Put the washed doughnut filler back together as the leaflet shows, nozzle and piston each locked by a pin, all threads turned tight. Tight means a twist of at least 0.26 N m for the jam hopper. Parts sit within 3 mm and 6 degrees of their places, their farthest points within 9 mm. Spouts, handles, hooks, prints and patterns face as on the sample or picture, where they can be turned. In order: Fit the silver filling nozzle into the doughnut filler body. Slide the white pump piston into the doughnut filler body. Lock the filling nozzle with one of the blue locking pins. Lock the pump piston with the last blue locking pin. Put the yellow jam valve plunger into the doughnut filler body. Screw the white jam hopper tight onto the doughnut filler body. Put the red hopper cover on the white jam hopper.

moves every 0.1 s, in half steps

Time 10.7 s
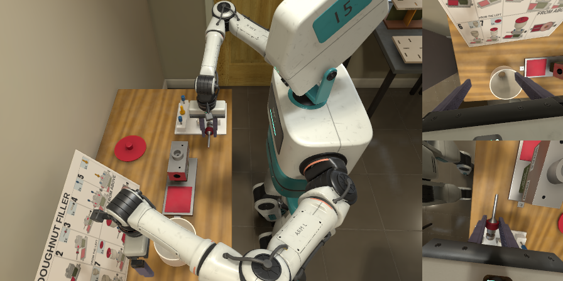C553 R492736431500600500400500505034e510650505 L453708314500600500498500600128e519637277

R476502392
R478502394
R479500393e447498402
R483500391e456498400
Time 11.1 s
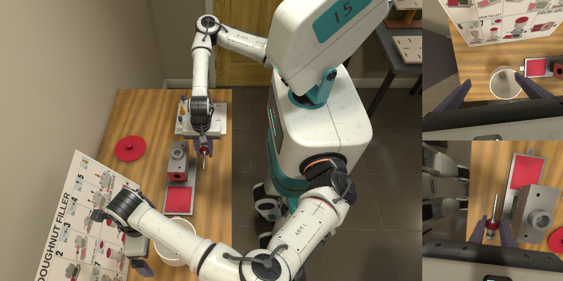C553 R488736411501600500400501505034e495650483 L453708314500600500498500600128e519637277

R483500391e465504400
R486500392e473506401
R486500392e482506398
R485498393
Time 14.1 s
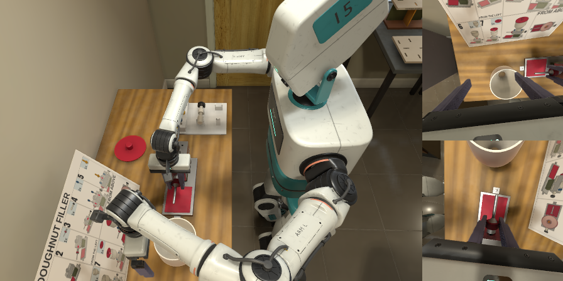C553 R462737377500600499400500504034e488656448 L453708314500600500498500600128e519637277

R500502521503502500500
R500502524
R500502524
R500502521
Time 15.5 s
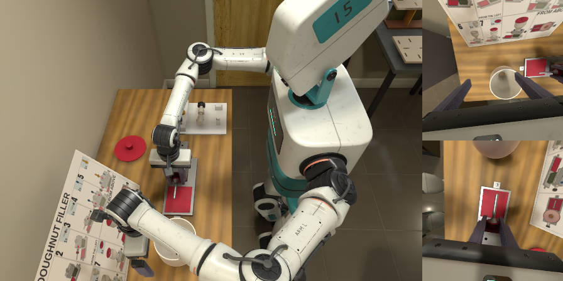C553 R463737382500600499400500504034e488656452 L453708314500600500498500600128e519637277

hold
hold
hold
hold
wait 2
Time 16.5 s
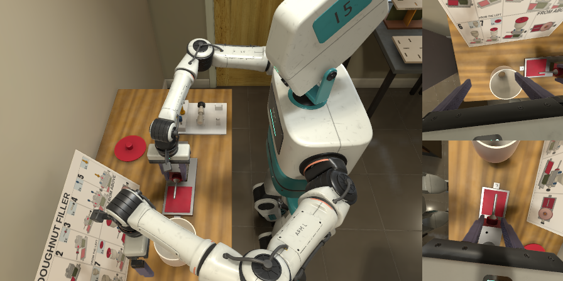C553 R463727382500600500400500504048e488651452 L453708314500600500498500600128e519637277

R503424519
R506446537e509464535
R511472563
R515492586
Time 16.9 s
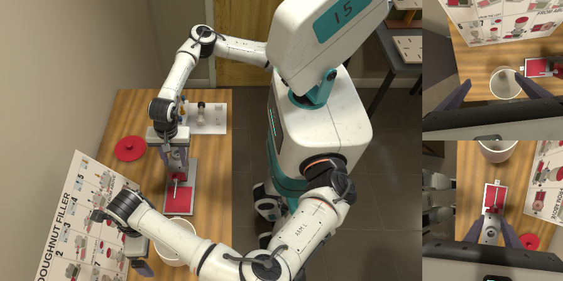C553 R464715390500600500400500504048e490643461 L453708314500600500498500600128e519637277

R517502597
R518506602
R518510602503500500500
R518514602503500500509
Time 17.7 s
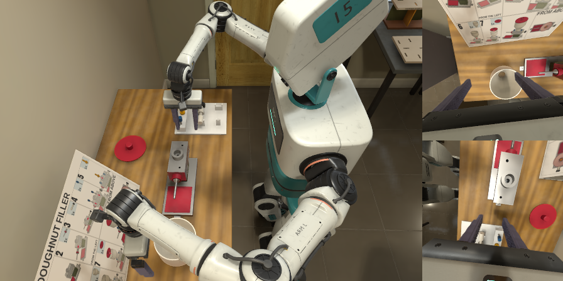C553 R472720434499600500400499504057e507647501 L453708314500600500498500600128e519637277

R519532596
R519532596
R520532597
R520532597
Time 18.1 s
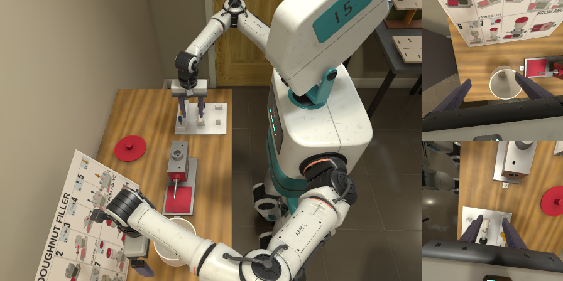C553 R476727455499600500400499504057e521653515 L453708314500600500498500600128e519637277

R519532596
R519532596
R517534594
R516534587
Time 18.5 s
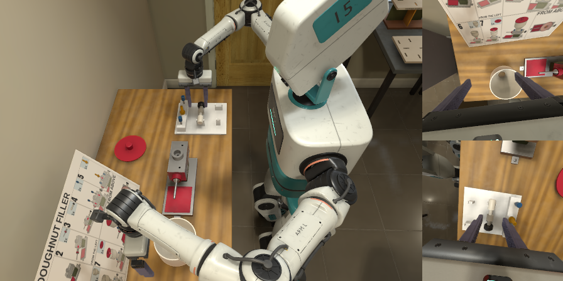C553 R480735476500600500400500504057e538659524 L453708314500600500498500600128e519637277

R510528566
R506518543
R503508521
R503502506
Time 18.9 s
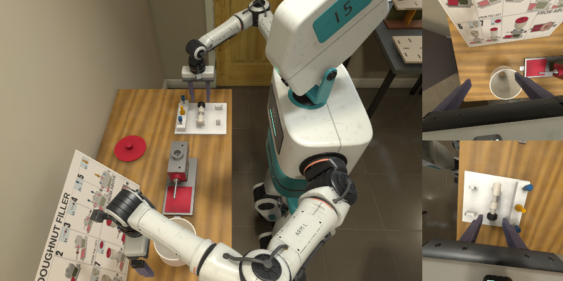C553 R482739487500600500400500504057e545661527 L453708314500600500498500600128e519637277

hold
hold
R499516499500502500500
R499532499
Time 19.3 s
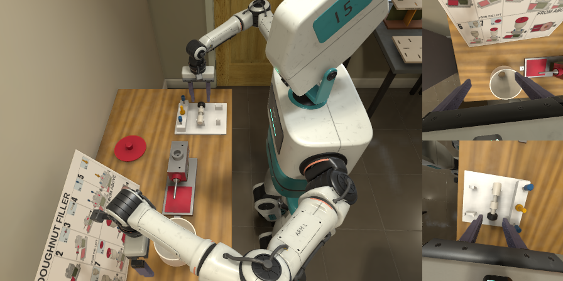C553 R482740487500600500400500505057e545661527 L453708314500600500498500600128e519637277

R500538500
R501538499e493500495
R501534499e492500497
R500528500500500500460e493502495
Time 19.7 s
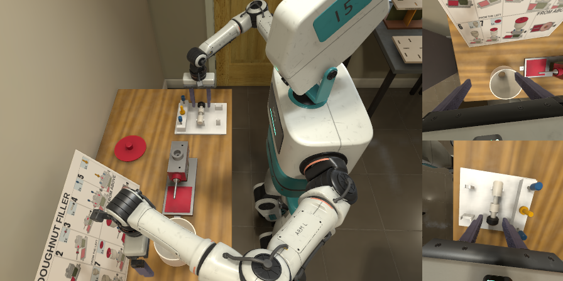C553 R482749486500600500400500505057e543662526 L453708314500600500498500600128e519636277

R500518500499500499460e496502498
R499508501500500500460
hold
R501502499500500500464
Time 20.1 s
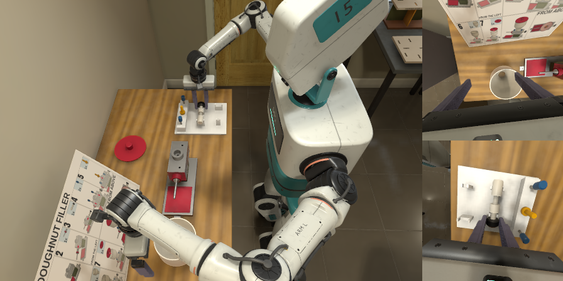C553 R482751487500600500400500505034e542662526 L453708314500600500498500600128e519637277

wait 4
R500500500
hold
hold
R500480500
R499458499
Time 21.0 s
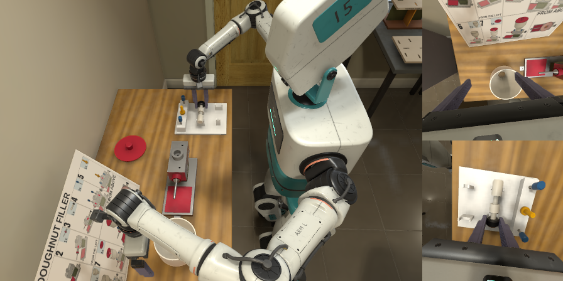C553 R482750487500600500400500505034e543662526 L453708314500600500498500600128e519637277

R494440490
R488434481
R478448461
R468470443
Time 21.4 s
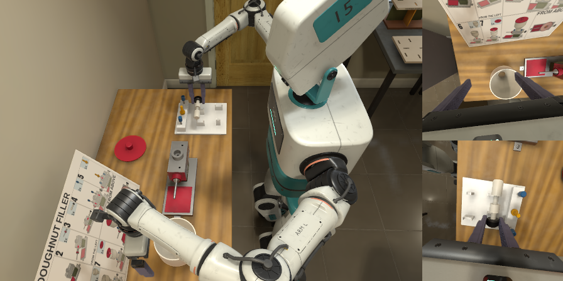C553 R479737480500600500400500505034e540660525 L453708314500600500498500600128e519637277

R460488428e427480469
R455500420499500501500e423478462
R454504415
R459504416
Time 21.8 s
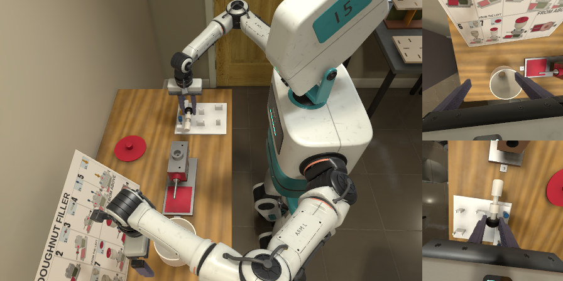C553 R469736463500600500400500505034e523656517 L453708314500600500498500600128e519637277

R470504425
R481502437
R490500450
R495498464
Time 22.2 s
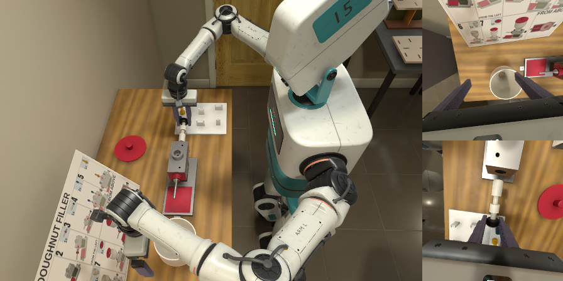C553 R466737451500600500400500505034e512655508 L453708314500600500498500600128e519637277

R498498480
hold
hold
hold
R500500500
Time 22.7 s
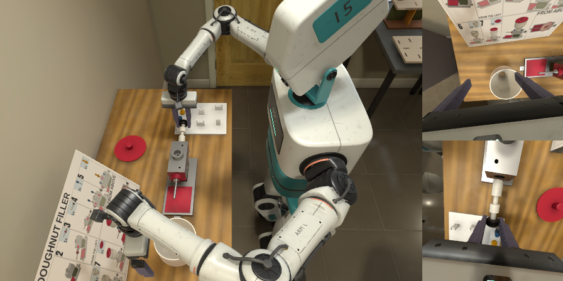C553 R466737448500600500400500505034e511655507 L453708314500600500498500600128e519637277

R500500497
R499500490
R500500482500502500500
R499500474
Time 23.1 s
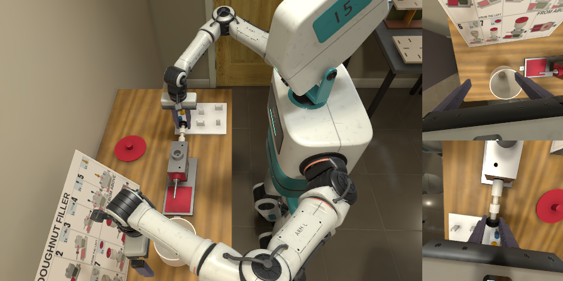C553 R465737446500600500400500506034e509655505 L453708314500600500498500600128e519637277

R500500470
R500500467
R498500464
R499500463
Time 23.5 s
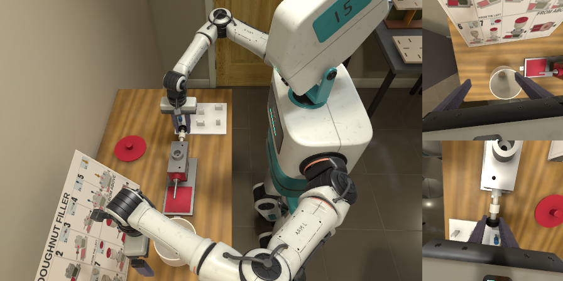C553 R465737441500600500400500506034e506655502 L453708314500600500498500600128e519637277

R499500463
R499500466
R499500469e484490476
R498500480e491494487
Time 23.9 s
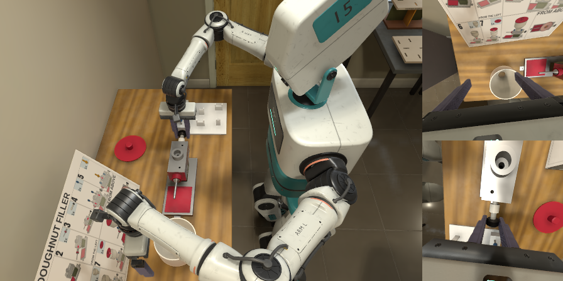C553 R465737434500600500400500506034e502654497 L453708314500600500498500600128e519637277

hold
hold
R500500497
hold
R500500492
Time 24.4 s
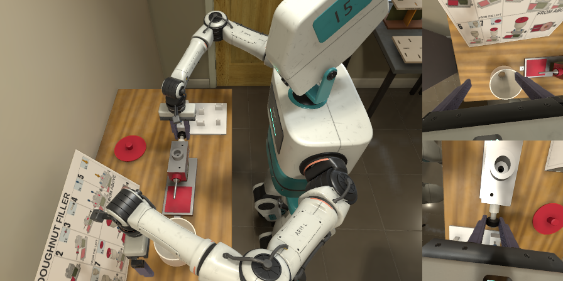C553 R465737433500600500400500506034e502654496 L453708314500600500498500600128e519637277

R501500486
R500500482
R498500483
R499500487
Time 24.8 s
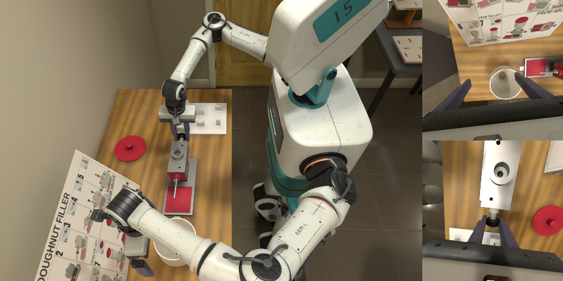C553 R465737431500600500400500506034e501654495 L453708314500600500498500600128e519637277

hold
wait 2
R500500497500500500514
R500500500
hold
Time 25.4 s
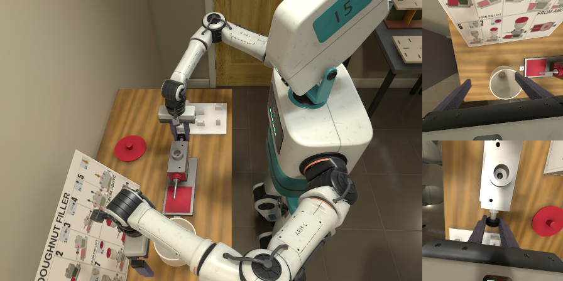C553 R465737430500600500400500506040e500654494 L453708314500600500498500600128e519637277

hold
hold
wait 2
R500478500
R500456503
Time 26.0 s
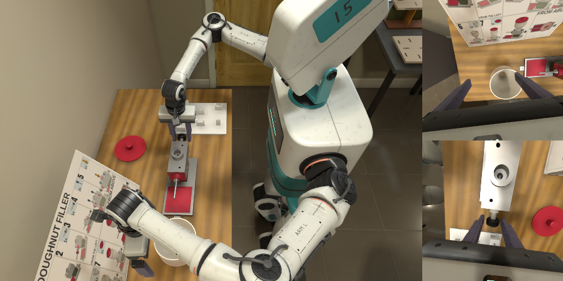C553 R465735430500600500400500506048e501654494 L453708314500600500498500600128e519637277

R500444506
R498446513500500500490
R495468531
R493494552
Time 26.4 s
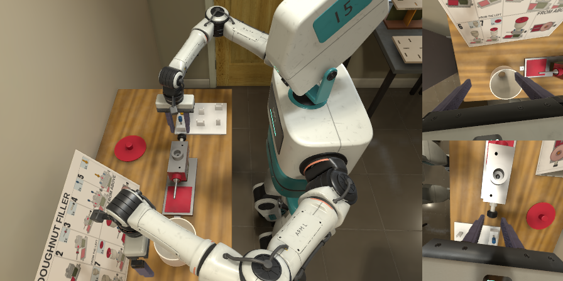C553 R464725432499600500400499506048e503650497 L453708314500600500498500600128e519637277

R489518574
R486530590500498500500e538514546
R488536591e540516545
R488534586e536516537
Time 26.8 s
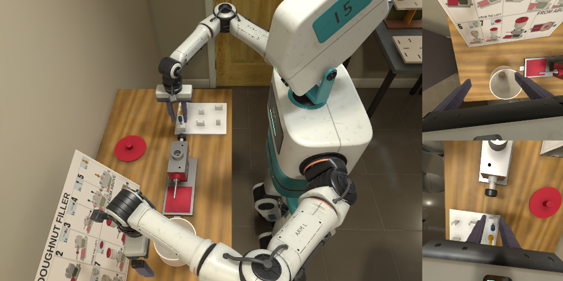C553 R462729449500600500400500505038e511653507 L453708314500600500498500600128e519637277

R492528566
R493518544
R497508521
R500504506501500499500
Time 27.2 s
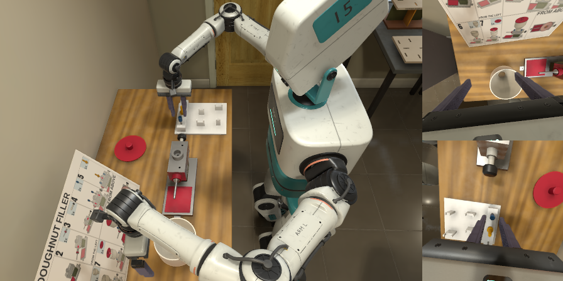C553 R460734462500600500400500505038e516655511 L453708314500600500498500600128e519637277

hold
hold
R500514500
R499526499
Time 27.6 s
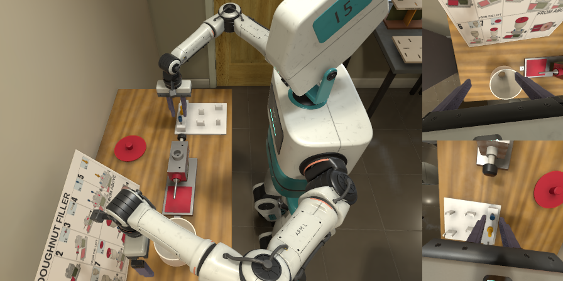C553 R460736462500600500400500505038e515656511 L453708314500600500498500600128e519637277

R499532499
R499528499499500501462
R500518500
R500508500
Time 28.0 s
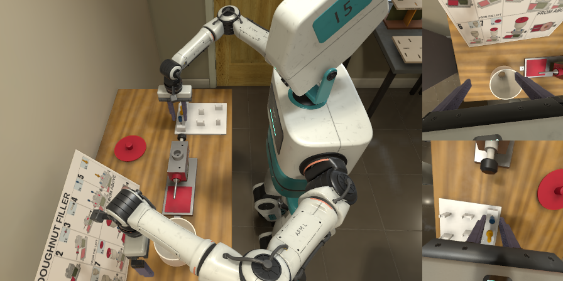C553 R460741462500600500400500505038e515658511 L453708314500600500498500600128e519637277

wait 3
R500502500
hold
hold
R500480500
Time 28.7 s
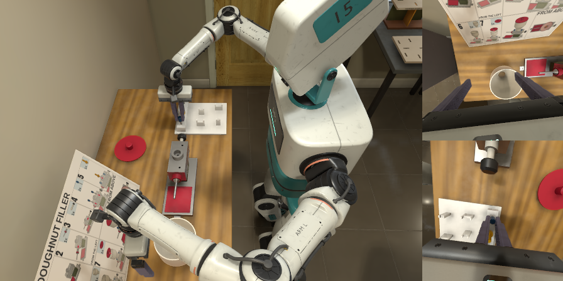C553 R460742462500600500400500505015e515658511 L453708314500600500498500600128e519637277

R500454500501500499500
R500430500
R502420496
R502422485
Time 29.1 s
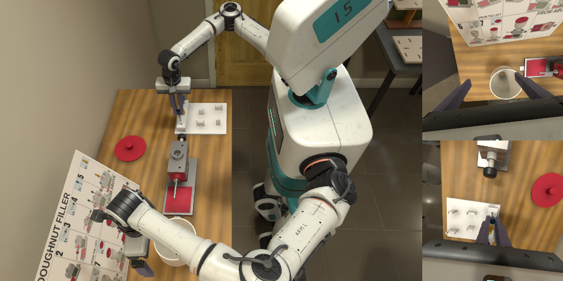C553 R460731461500600500400500505015e516654511 L453708314500600500498500600128e519637277

R502428466e488466484
R504440438e476462470
R506450414
R508454404
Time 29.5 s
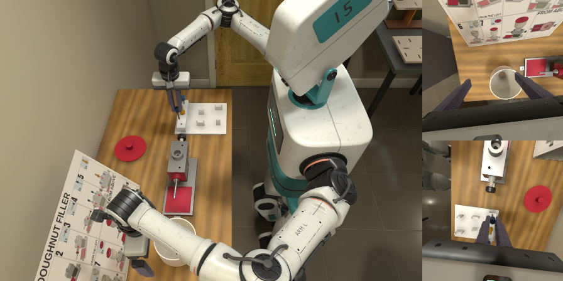C553 R461715449500600501400500505015e511646505 L453708314500600500498500600128e519637277

R508456401
R507460400
R507464397
R507472394
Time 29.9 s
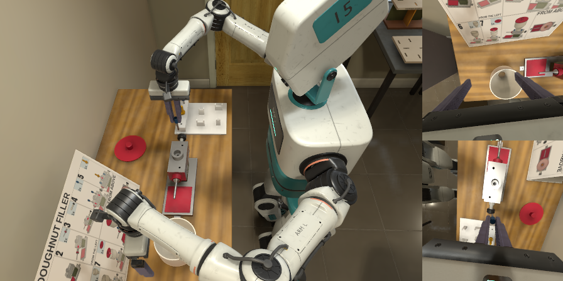C553 R463706427500600501400500505015e501641491 L453708314500600500498500600128e519637277

R509482393e466476420
R509490393
R509498396
R505508407
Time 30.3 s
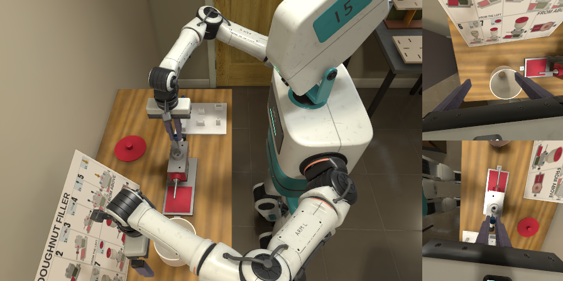C553 R465703403501600501400501505015e494637472 L453708314500600500498500600128e519637277

R504516424
R504526451
R503530473
R499520490
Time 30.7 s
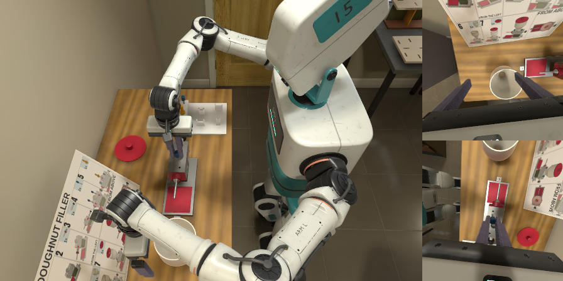C553 R466708391500600501400500505015e491639462 L453708314500600500498500600128e519637277

R500508497
hold
hold
R499508499
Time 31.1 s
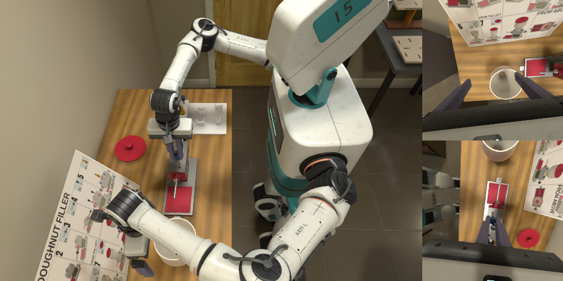C553 R466709391500600500400500505015e491640461 L453708314500600500498500600128e519637277

R499516496499500501500
R499518496
R499516499
R501520501
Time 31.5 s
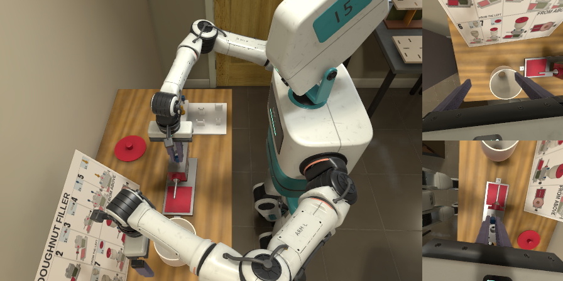C553 R466712390500600500400500505015e491641461 L453708314500600500498500600128e519637277

R501526501
R501530501
R501532501
R501532501
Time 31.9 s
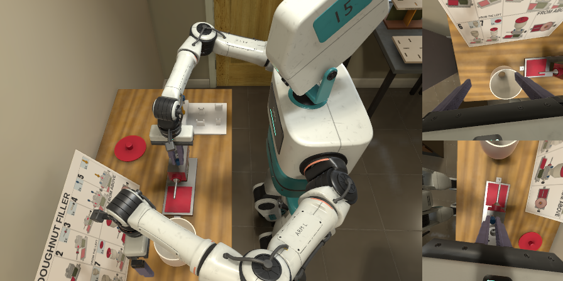C553 R466718390499600499400499505015e490644462 L453708314500600500498500600128e519637277

R501532501
R500532500 L500500500
R500528500
R501518501
